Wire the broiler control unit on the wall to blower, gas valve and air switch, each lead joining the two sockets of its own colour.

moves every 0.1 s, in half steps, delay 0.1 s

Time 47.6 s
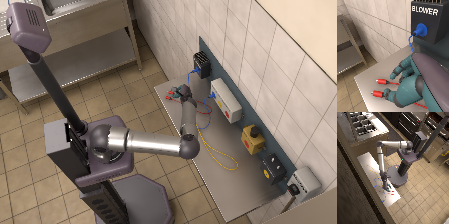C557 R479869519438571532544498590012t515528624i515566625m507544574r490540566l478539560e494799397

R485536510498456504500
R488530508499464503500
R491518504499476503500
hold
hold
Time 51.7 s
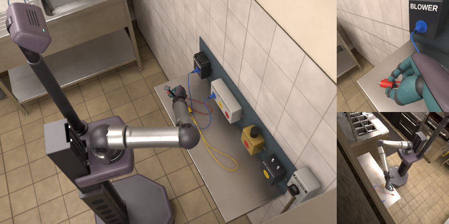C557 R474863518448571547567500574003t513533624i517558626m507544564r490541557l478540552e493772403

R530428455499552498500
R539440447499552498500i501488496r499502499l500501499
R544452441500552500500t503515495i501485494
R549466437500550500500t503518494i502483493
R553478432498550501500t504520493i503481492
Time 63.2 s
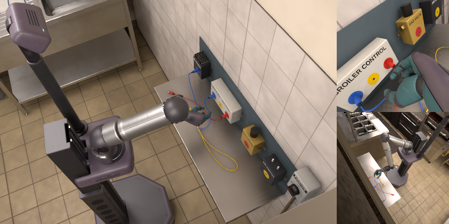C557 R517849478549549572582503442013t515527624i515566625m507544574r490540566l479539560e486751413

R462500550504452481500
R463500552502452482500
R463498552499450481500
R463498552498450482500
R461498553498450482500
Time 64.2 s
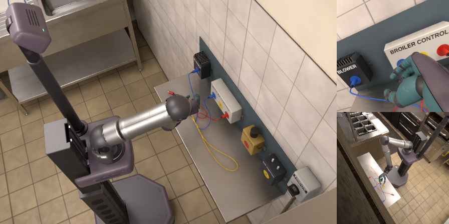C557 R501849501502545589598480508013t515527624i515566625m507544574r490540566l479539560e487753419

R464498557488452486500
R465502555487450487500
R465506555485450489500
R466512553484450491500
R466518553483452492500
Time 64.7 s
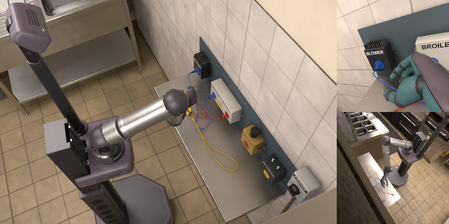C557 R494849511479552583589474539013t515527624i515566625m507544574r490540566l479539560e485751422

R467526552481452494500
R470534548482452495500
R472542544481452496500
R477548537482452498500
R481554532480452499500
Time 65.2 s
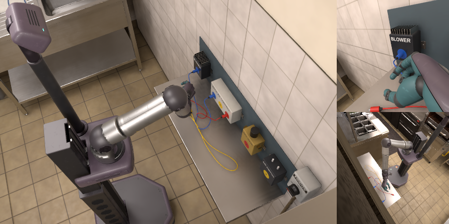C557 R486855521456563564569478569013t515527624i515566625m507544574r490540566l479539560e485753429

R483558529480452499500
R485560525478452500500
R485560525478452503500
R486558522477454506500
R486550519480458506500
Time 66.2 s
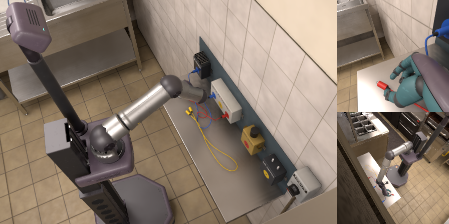C557 R480875529430570514521501598013t515527624i515566625m507544574r490540566l479539560e479769455

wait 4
R500496500
hold
hold
R499498498
hold
hold
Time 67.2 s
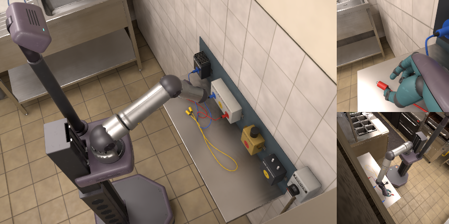C557 R480875529430570514521501598013t515527624i515566625m507544574r490540566l479539560e479769455

R483512504502502499500
R471526510
R465538512502504499500
R470540509
R482534505
R488528501
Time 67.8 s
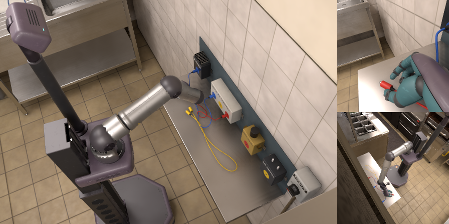C557 R475881531431570516522500597013t515527624i515566625m507544574r490540566l479539560e479773457

hold
R497508499
hold
hold
hold
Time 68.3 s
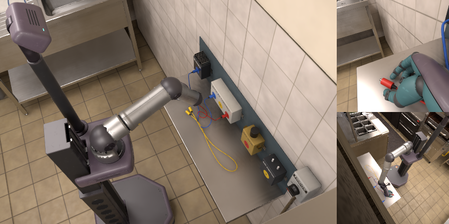C557 R475884532431570516522500597013t516527624i515566625m507544574r490540566l479539560e479775457

Rt499504500i500496500
hold
Rt499505500i500496500
R498500497t499504500i500495500
Rt499504500
Rt499505500i501495500
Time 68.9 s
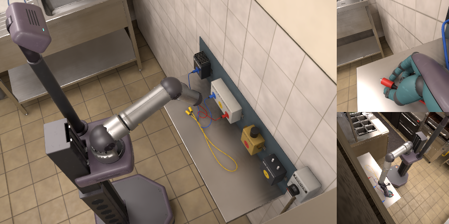C557 R475884532431570516522500597006t516532625i515562626m507543574r490540566l479539560e479775457

Rt499505498i501494498
Rt500514495i502485495m500500497r500500498l500501498
Rt501523491i504477490r500500497l501500497
Rt502525490i505477489m500500497l501500497
R499496496500506500500t502525490i505476489m500500497r500500497l501500497
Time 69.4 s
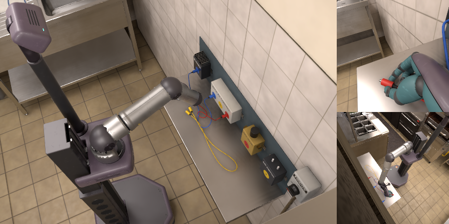C557 R474884532431570516522500597003t516534624i516559625m507544572r490540564l479539558e479775457

R500486490500516500500m500500497r500500497
R504474485502528499500m500500497l500500498
R505458479502538499500t501518494i503483494m500500497r500500497l500500498
R509444474499544498500t501511497i502490497m500500497l500500498e520436430
R510432469499548498500m500500497r499501497l500501498e518428420
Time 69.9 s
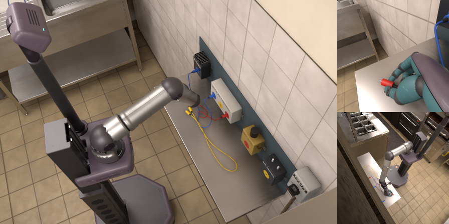C557 R476880530434570527538499593003t516534624i516559625m507544567r491540560l479539554e482767450

R514418464498548501500i502488496m500500497
R514406457498550501500m500500497l500501499
R520398448498548501500m500501498r500501499l500501499
R527394433498550501500
R538402418500550500500
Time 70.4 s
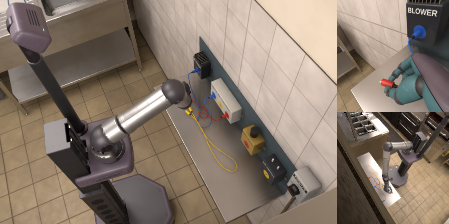C557 R480862523447571547567500575003t516534624i516560626m507545563r490541557l478541552e481748434

R548418404500550500500t502512496i502487495r500501499l500501499
R556442391500550500500t502515495i502485494
R563466384500550500500t502518494i503483493r500501499e462442463
R566482377500550500500t502520492i503480492r500501499e471458469
R568492376500550500500t503522491i504478491
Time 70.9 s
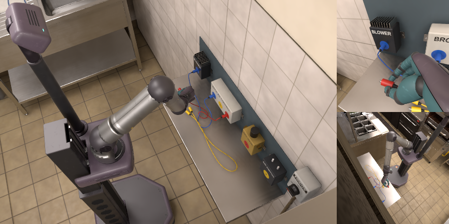C557 R491849504467571562588500547003t516534624i516559625m507545563r490542556l478542551e472733425

R568496376498550501500t503525490i504476490
R568498376498550501500t503521492i504478491
R568500376500550500500t502519493i502479491
R566500377499550498500t503516495i499482493
R566500377499550498500t504509497i500488496m500500499
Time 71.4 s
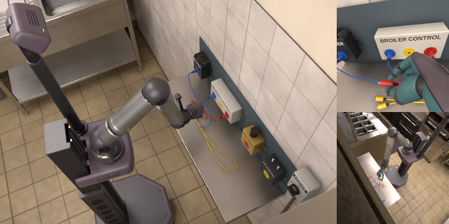C557 R506848480490571569599501514002t515535624i515559625m507545563r490543556l478542551e470729418

R566498377497550499500t504510497i502489496
R567498379500550500500t503512496i502487495
R565498380500550500500t501511497i502489496e498496487
R565500380500550500500e500498490
R565498380499550498500m500500501e502500492
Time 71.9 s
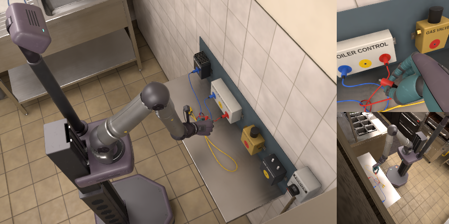C557 R521848455514572568598501479004t517534624i516559625m507545562r490543556l478542551e469728414

R567498381499552498500
R567500381497552499500
R567504389498552501500
R565510400498550501500t501512496i502487496
R561520419500550500500t501515495i503485494
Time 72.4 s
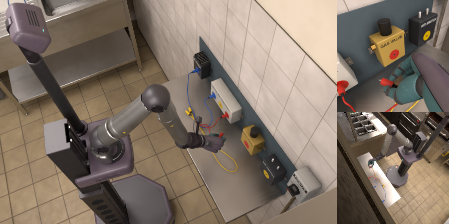C557 R536849432537572559584501446003t517534624i516560625m507545563r490543556l478542551e471729412

R556532444499550498500t501517494i503482493
R552538469499550498500t501519493i503480492
R546536490497550499500t501522492i503478491
R539526504498548501500t502524490i504476489
R532514512498542501500
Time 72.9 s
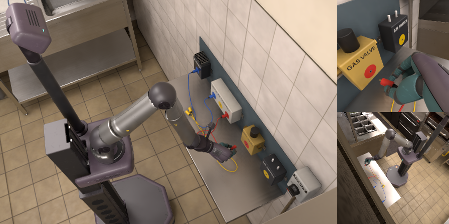C557 R547855422553572544564500423003t517534624i516559625m507545563r490543556l478542551e475735421

R521504512500532500500
Rt502523491i503475489
Rt501516495i502481493
R500498500500504500500t501509497i500488496m500500499
hold
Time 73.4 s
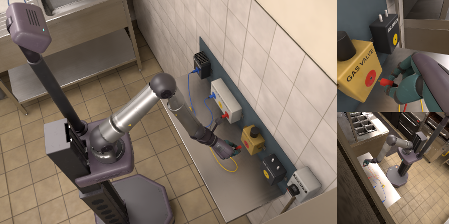C557 R552856424561572532547500412002t517535624i518559626m507545563r490543556l478542551e475739433

hold
Ri501489496
R499500498
R506500501501498497500
R512500504501494494500
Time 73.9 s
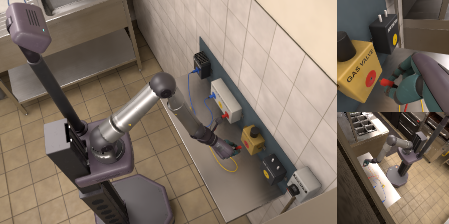C557 R552856424561572532546500411004t517534624i516559625m507545562r490543556l478542551e474739434

R518500505
R518500505502494496500
R516500506502496496500
R516500506
R515500507
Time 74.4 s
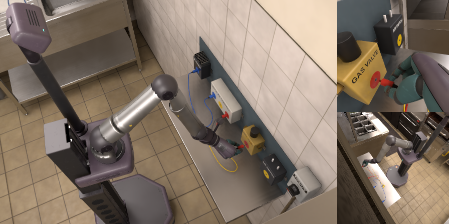C557 R556857425562570535549499413003t517534624i516559625m507545562r490543556l478542551e476741432

R511498505
R507498503
hold
Rt501512497i502487496m500500501
Rt502515495i503485494
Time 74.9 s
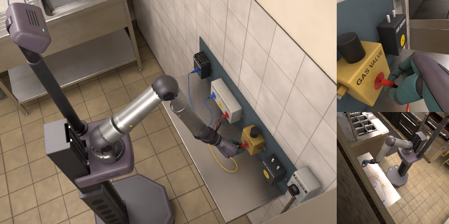C557 R558857426562570535549499413004t517534624i516559625m507545562r490543556l478542551e477742433

Rt502517494i503483493
Rt503520493i504480492
Rt503522492i504478491
R501498502t503524490i504476489
R505500507500502500500i502475489
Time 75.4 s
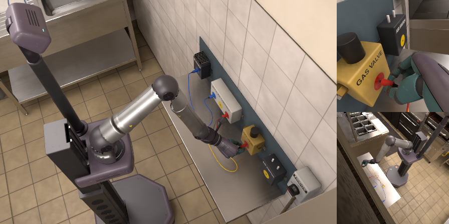C557 R558857426562570535549499413003t516535624i518559625m507545563r490543556l478542551e477742433

R506500508
R507500507500504500500t504523491
R507498510
hold
hold
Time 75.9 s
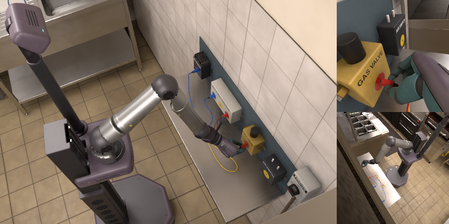C557 R558857426563570533547499412002t516536624i518560626m507545563r490543556l478542551e477742434

hold
hold
R505500504t502511496i500487495
R503500501t501500500i500499500
R504500499t500498500i500502500
Rt501496500i501504500
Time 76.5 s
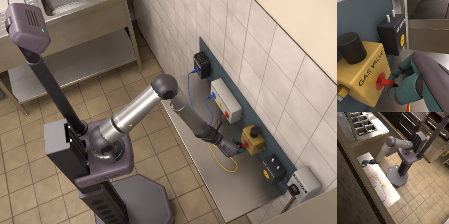C557 R559857426563570533547499412004t515534624i517561626m507545563r490543556l478542551e477742435

R498500497i501504500
R491498494
R483498492500506500500t499498500i499501500m500499504r500498502l500499501
R477498491500512500500i498500500m500498507r500498506l501498505
R474504491500518500500t499498501m499498507r500499505l500498504
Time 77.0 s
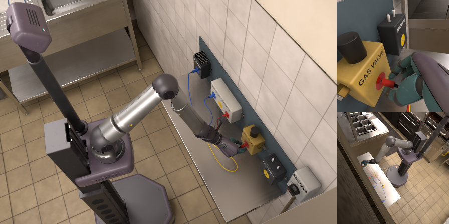C557 R558857426563570533547499411010t516530624i517565626m507544565r490541557l478541551e476742435

R477506491500518500500i499500500m499500506r500499503l501498504e491508533
R484506494500514500500r500500505l500499504
R491504497m500500502
Ri499500500m500500502l500500503
Rr500500502
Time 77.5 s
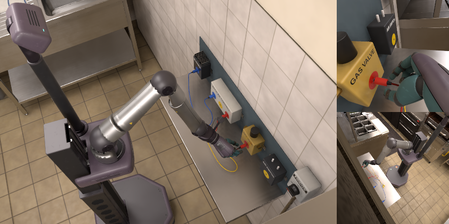C557 R555858425566570527538499407011t515528625i516565626m506543573r490540565l478539558e475743439

hold
hold
R500496500t500506500i501493500
R502494499
Rt500506499i501492499
Rt500506500i501493500
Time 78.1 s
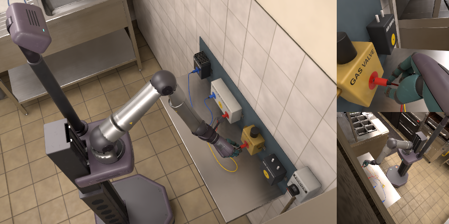C557 R555857425566570526538499407002t515534625i516559626m506543574r490540566l478539559e475743439

R499498498t500505500i500494500
Rt500502500i500500499
Rt501504498i501494497r500500499
Rt501506497i502492497m500500497r500500497l501501498
R503498501i501492498
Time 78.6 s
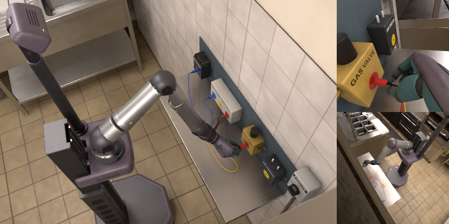C557 R555857425566570526538499407000t515537624i516556625m506543573r490540565l479539559e475743439

R507496503m500500497r500500497l501500497
R510494508m500500497r500500497l500500498
R515494511t501507498i502492497m500500497l500500498
R519494516t502509498i502490497m500500497r500500497l500500498
R521496517t502510497i502489496m500500497l500501498
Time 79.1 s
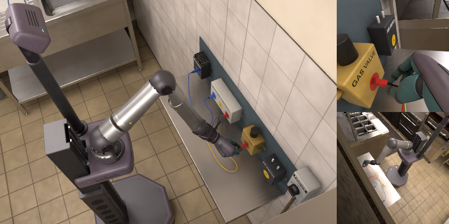C557 R556857425566571526537499407000t514537624i516555626m506543568r491540561l479540555e474743440

Rt502511496i502487495m500500497r499500497l500501498
Rt502513496i503485494m500500497l500501498
Ri503484494m500500497r500501498l500501498
Rm500501498l500501498
Rm500501498r500501499
Rr499501499
R510498508t502511496i502486495m500501500r500501500
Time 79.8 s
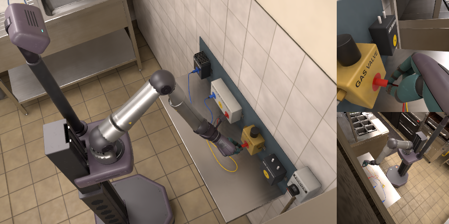C557 R556857426566571526537499407000t514538624i516556626m506545563r490542557l478542551e474743441

R503498501t502504498i501494497m500499505r500500502l501499503
R499498498t501497500i500503499m500499509r500499506l501497505
Rt501494501i499506500m500499506r500499505l500498504
R493496497t501494501i499506500
R487490495t501495501m500500502r500500502l500500502
R475482485500494500500t501498500i500503500r500500502
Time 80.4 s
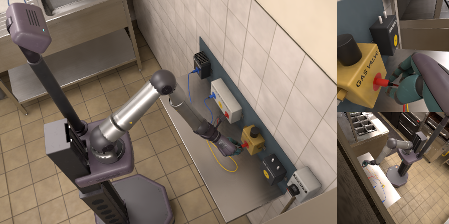C557 R556856426566570526538499407005t515532624i515561625m506544571r490541562l478539556e474742440

R465470481499486503500i500501500m500500502r500500502
R451464485499474506500t500501500i500499500m500500502r500500502l501500502
R438460501498462508500r500500502
R429466524497454509500
R427474550497450509500l500500501
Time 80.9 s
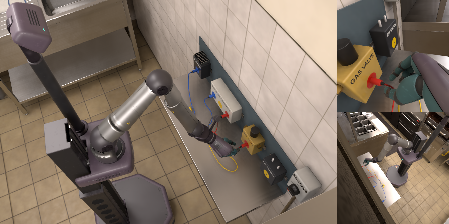C557 R548851424559573535551500414006t515532625i515562625m506544574r490541565l479539559e469732431

R429484570498448508500
R435490581498448508500
R438496586501448509500
R440498590503448508500
R443498590505448507500
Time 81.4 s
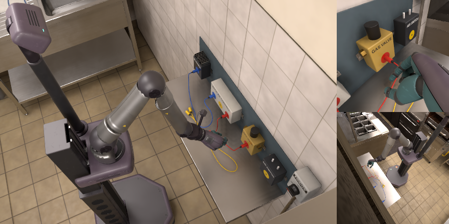C557 R535848438541576550575502434006t515532625i515561625m506544574r490541566l479539560e466727426

R443498590503448505500
R443498590503448505500
R441500591505448504500
R441500591507448503500
R443502590507448503500e515510483
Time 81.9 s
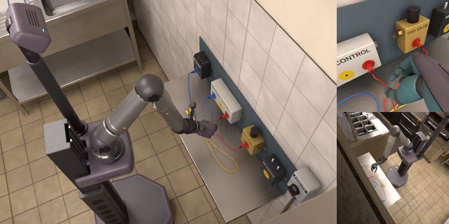C557 R521848459515576563595507469006t515532625i515561625m506544574r490541566l479539560e466725419

R443508590506448501500
R445520589507448500500
R447536585507448500500
R452554574509448499500
R459572564508448497500
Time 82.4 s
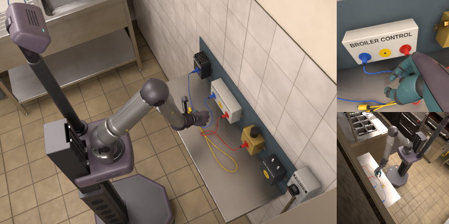C557 R509852477491573567600508505006t515532625i515561625m506544574r490541566l479539560e473732417

R465586551509450496500
R472590541508450494500
R478584532507450493500
R484570523507452493500
R487554516505458494500e534572489
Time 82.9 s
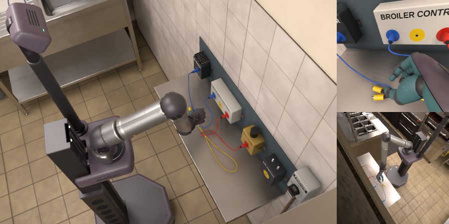C557 R503869487469571564592504539006t515532625i515561625m506544574r490541566l479539560e487752414

R491536508504470495500
R493520505502482496500
hold
hold
hold
